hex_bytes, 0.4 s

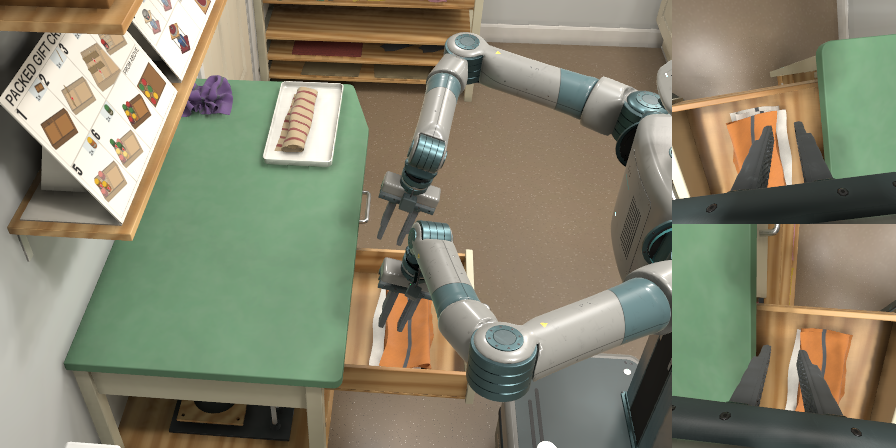R 108 1328 1360, -27 96 2, 95 27 -18, 37. L 97 1334 1103, -26 97 2, -96 -26 9, 30. Base. Camera 2195, -1 69 73, 100 2 0

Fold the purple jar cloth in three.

95A6897A087A7D6B29B61800800800800800800C47800800800
